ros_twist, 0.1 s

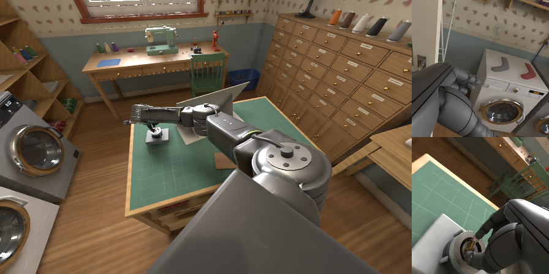R 678 -249 88, -2 -1 -100, 75 -66 -1, 11, tips 13 23 104, 13 57 105, 5 36 62, -8 34 55, -18 32 50. L 387 464 473, 81 -18 -56, -18 -98 6, 81, tips 13 10 103, 18 -89 104, 3 -89 105, -11 -90 102, -24 -88 86. Base. Head -47 50. Camera 106 -56 637, 44 -48 -76, -73 -68 0

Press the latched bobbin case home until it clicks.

right_twist: {linear: {x: -0.021, y: -0.018, z: -0.009}, angular: {x: 0.06, y: -0.07, z: 0.09}}
right_gripper: {position: 0.008}
right_thumb: {thumb_x: 0.001, thumb_y: 0.015, thumb_z: 0.000}
right_index: {index_x: 0.001, index_y: -0.017, index_z: 0.001}
right_middle: {middle_x: 0.000, middle_y: 0.000, middle_z: 0.000}
right_ring: {ring_x: 0.000, ring_y: 0.000, ring_z: 0.000}
right_little: {little_x: 0.000, little_y: 0.000, little_z: 0.000}
left_twist: {linear: {x: 0.000, y: 0.000, z: 0.000}, angular: {x: 0.00, y: 0.00, z: 0.00}}
left_gripper: {position: 0.081}
left_thumb: {thumb_x: 0.000, thumb_y: 0.000, thumb_z: 0.000}
left_index: {index_x: 0.000, index_y: 0.000, index_z: 0.000}
left_middle: {middle_x: 0.000, middle_y: 0.000, middle_z: 0.000}
left_ring: {ring_x: 0.000, ring_y: 0.000, ring_z: 0.000}
left_little: {little_x: 0.000, little_y: 0.000, little_z: 0.000}
cmd_vel: {linear: {x: 0.000, y: 0.000}, angular: {z: 0.00}}
head: {pan: 0.00, tilt: 0.00}
